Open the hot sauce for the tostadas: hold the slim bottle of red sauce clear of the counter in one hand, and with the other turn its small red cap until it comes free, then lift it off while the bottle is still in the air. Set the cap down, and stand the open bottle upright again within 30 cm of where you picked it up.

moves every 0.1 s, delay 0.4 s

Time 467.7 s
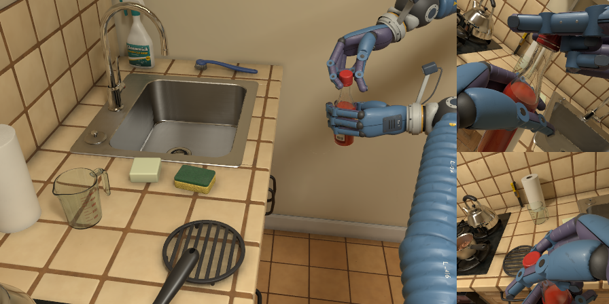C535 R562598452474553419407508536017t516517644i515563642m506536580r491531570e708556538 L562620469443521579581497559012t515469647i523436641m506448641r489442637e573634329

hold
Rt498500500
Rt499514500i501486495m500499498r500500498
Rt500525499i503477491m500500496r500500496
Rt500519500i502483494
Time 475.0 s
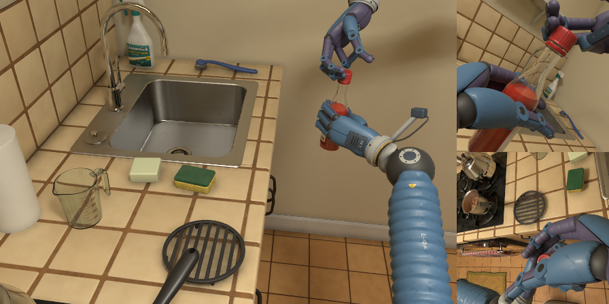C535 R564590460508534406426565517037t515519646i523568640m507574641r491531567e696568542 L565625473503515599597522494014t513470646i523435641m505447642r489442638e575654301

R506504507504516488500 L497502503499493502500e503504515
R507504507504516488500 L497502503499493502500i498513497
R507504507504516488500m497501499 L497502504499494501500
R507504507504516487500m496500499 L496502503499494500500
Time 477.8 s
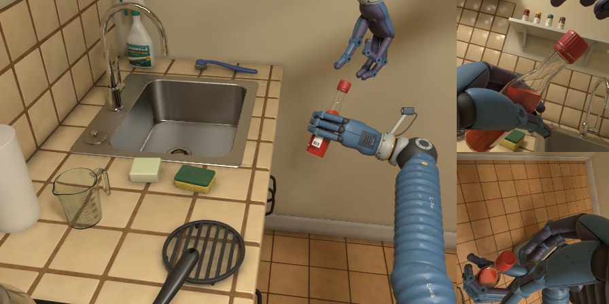C535 R569603483463589472584545531064t515502643i524580642m506581642r491531571e686521513 L556639485436520574570554547009t510468646i521440638m505449640r489438637e582654337

R501497497
Lt501471494r500504499
hold
hold
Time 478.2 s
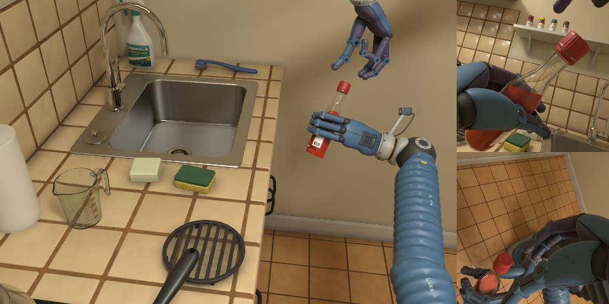C535 R569604484467592479590537522064t515502643i524580642m506581642r491531571e681523513 L556639485431519570566556550009t508469646i522440638m506449640r490437637e583654339

hold
R502498500 L501498499
hold
hold
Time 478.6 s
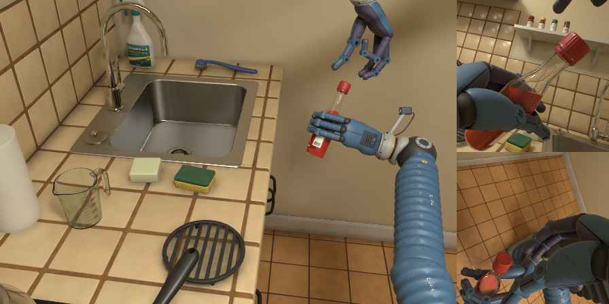C535 R569604483467592480590537521064t515502643i524580642m506581642r491531571e681522513 L556639484431519570566556550010t506469646i522440638m506448640r490436637e583654339

hold
R500499499498502499500 L500498499502500499500
R499500499496504498500 L500499499505501498500
R498503500494506496500 L500501499508502496500
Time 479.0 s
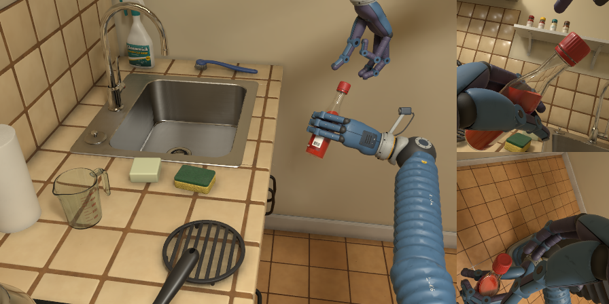C535 R569604484467592480590537521064t515502643i524580642m506581642r491531571e681522513 L556639484431519570566556550010t506469645i522440638m506448640r490436637e583654339

R497504501493509495500 L499502498510502494500e507513502
R497504501492509495500 L499501498511502493500
R498503501493508496500 L500500499510502494500
R499502500495506497500 L501499499507501496500t504471495e505507504
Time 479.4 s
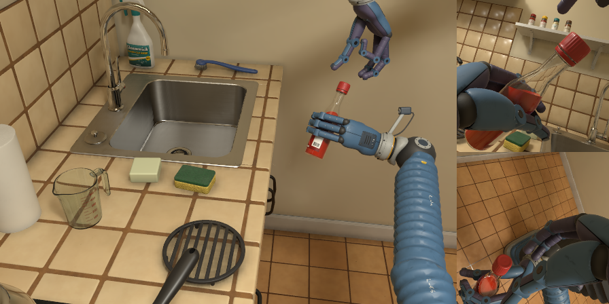C535 R569604484468592478592536518064t515502643i524580642m506581642r491532571e681523513 L555639485432518571567553551010t506469645i522440638m506448640r490436637e584656339

R500500499497504498500 L501498499504500498500
L501497499502500499500
hold
R501498498 L501497498
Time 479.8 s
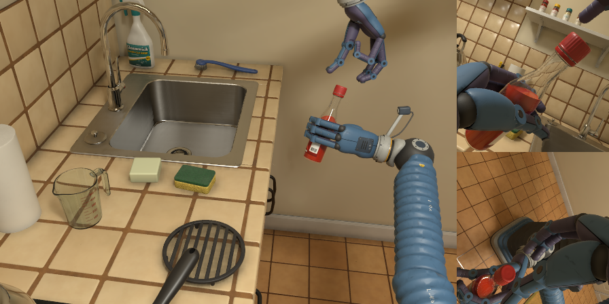C535 R567607484471592472595531502064t515502643i524580642m506581642r491532571e677526515 L555641485436513575573539556010t506469645i522440638m506448640r490436637e587661339

hold
hold
hold
R500501498t500504500i500497500m500497500
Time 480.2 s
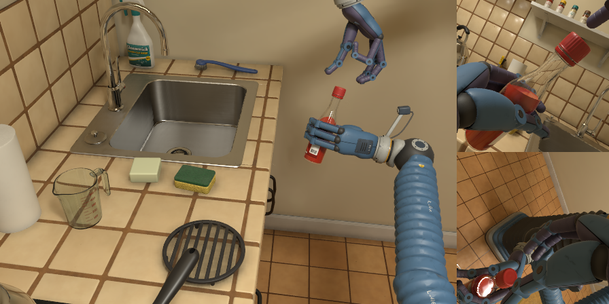C535 R567607484472591470596529498064t515502643i524580642m506581642r491531571e677527515 L555641485436511576574534558008t507468646i522441638m506448640r490436637e587662339

R499504497t500505500i500495500m500495500
R498507496t500505500i500495500
R497509496t500505500i500495500m500496500
R497510495t500505500i500495500m500496500
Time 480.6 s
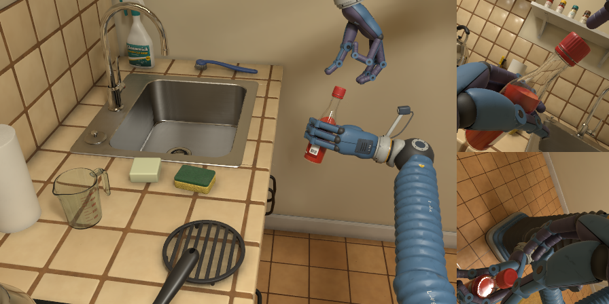C535 R567607484472591470596529498064t515502643i524580642m506581642r491531571e676527515 L555641485436511576574535558008t507467646i522441638m506448640r490436637e587662339

R497509495500500501500t499505500i500495500m500496500
R498506496t499505500i500495500m500496500
R500503497t500505500i500495500m500496500
Rt500505500i500495500m500496500
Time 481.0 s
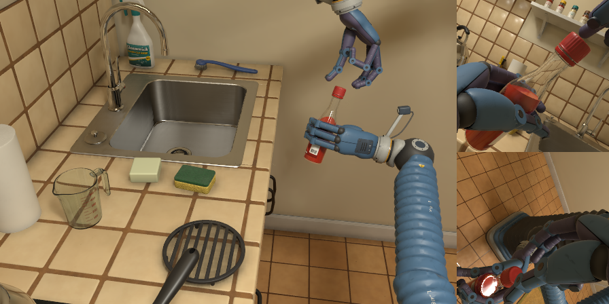C535 R566611484472591470596529498050t515510644i524574642m506576642r491531571e674528515 L555641485436511576574535558008t507467646i522441638m506448640r490436637e587662339

R501499498t500505500i500495500m500496500
Rt500501500i500495500m500496500
Rt500499500i500495500m500496500
Ri500495500m500496500
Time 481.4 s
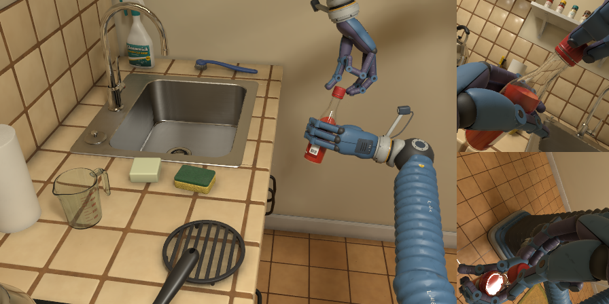C535 R565615482472591470596529498036t515518644i524568642m506570642r491531571e673529515 L555641485436511576574535558008t507467646i522441638m506448640r490436637e587662339

Ri500501500m500496500
Rm500496501
Rm500496500
Rt500506500i499495499m500499499r500500499
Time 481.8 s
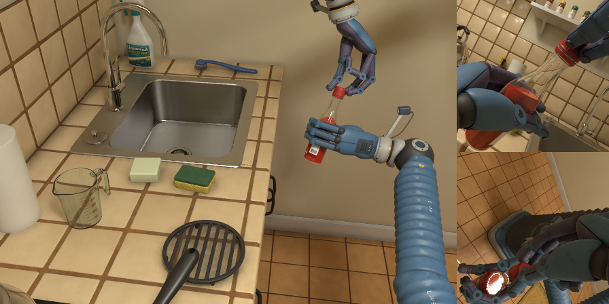C535 R564615482471591470596529498028t515520644i524562642m506565642r491532571e673529515 L555641485436511576574535558008t507467646i522441638m506448640r490436637e587662339

Rt501513500i499492498m500496497r500500496
Rt501518500i499491497m500494496
Rt501513500i499493498m500494497r500500496
Rt500509500i499494498m500495498r500501496
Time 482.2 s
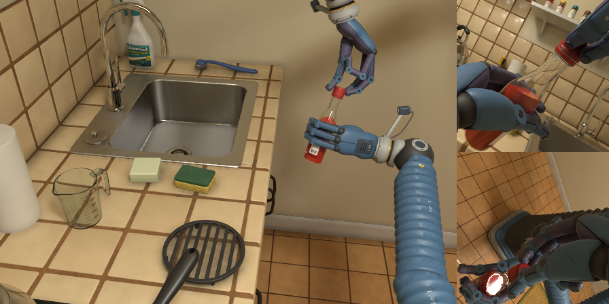C535 R564615482471591470596529498028t515519644i524563642m506561643r491531571e673529515 L555641485436511576574535558008t507467646i522441638m506448640r490436637e587662339

hold
Rr500501497
Rr500501497
R501498498500499500500
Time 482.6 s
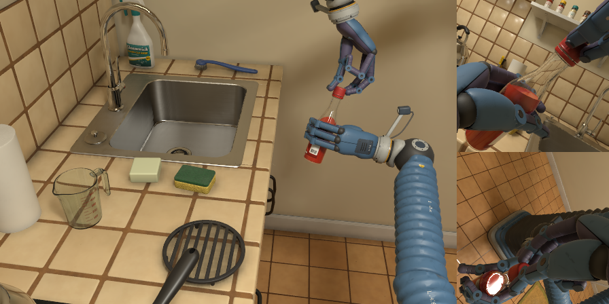C535 R564615482471591470596529498024t515522644i524560642m506562641r491532566e673529515 L555641485436511576574535558008t507467646i522441638m506448640r490436637e587662339

R501498498503492503500r500501497 L501498499499503499500
R501498498506482506500 L502498498498506498500
R502497497509470510500r500501498 L503497497497509497500
R502497498512461513500r499502498 L504498497496512496500m500511496r500504500e490492484
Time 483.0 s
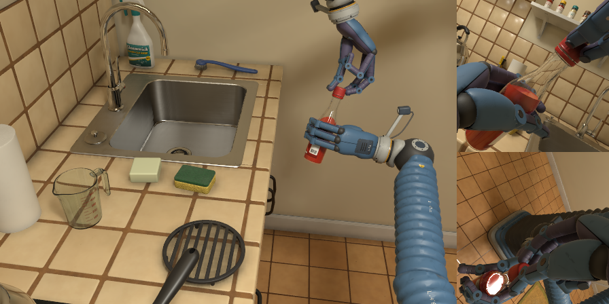C535 R564615482471591470596529498024t515522644i524560642m506562642r491533562e673529515 L555641485436511576574535558008t507467646i522441638m506448640r490436637e587662339

R503497498514458514500t501510501 L504498498495514496500e485482481
R502498498515457514500t501512501i499493498m500494498 L504498498495514495500e485481480
R502498499514456515500t501514500i498492497m500493497 L504498497495514495500r501506499e488486481
R503499499514456515500 L504498497495514495500e490489481
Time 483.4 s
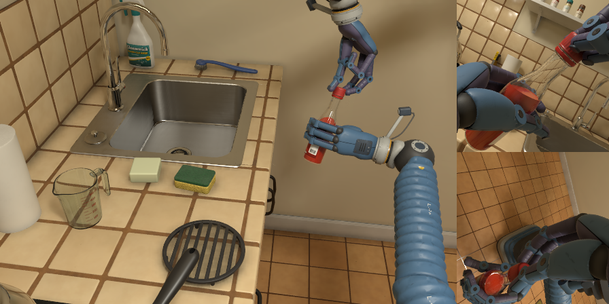C535 R564615482471591469590537525024t515522644i524560642m506562642r491534559e674528515 L556641485442514580579534551008t507468646i522441638m506448640r490436637e586662335

R503498499514457515500 L504497497495514496500e490488481
R502497499514457515500t500515500i499492498 L504497497495514496500e490486482
R502499499514456515500 L503498496495514495500e491486482
R502498499514456515500 L503497496496514495500e491483484
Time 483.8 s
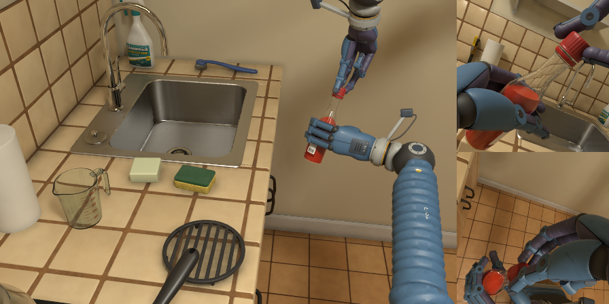C535 R565615482472591470546541579024t515522645i524560642m506561642r490536557e682528518 L558642485460523589590531532008t507468646i522441638m506448640r490435638e580656326

R503498499514457515500 L504497496496514496500e490479484
R503499499513457515500 L504497496495514496500e490477485
R502499500513456515500 L503496495495514495500e490475486
R501499500513457514500 L502496495496514496500e491472488
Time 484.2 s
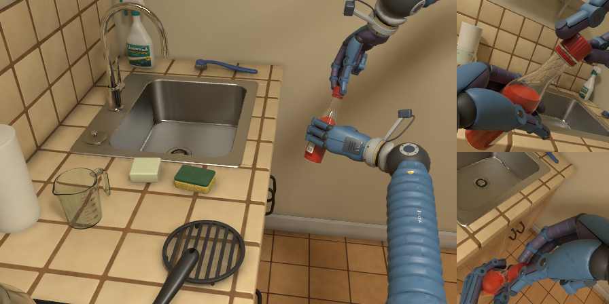C535 R565615482472591470480525595024t515522645i524560642m506561641r490536557e695538528 L560643485481531593596526511008t507468646i522441638m506448640r490436638e576651318

R501499500512461513500 L502497495496513496500e492472490
R501498499510465512500e516538511 L502496495496511497500e493472493
R501499500508469511500 L502497496497510497500e494474497
R501499500507475509500 L501496496497508498500e495476499
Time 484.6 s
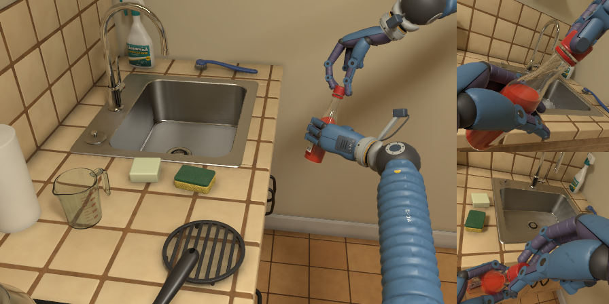C535 R566614482472591470423497564023t515522645i524560642m506561641r490536557e709559539 L563643484502537593598519490008t507468646i522441638m506448640r490436638e572642311

R501498500505482506500 L501496497498506499500e496479499
R502497500502491503500 Le498489502
R502495500
R502495500t500510500i499494498m500495499
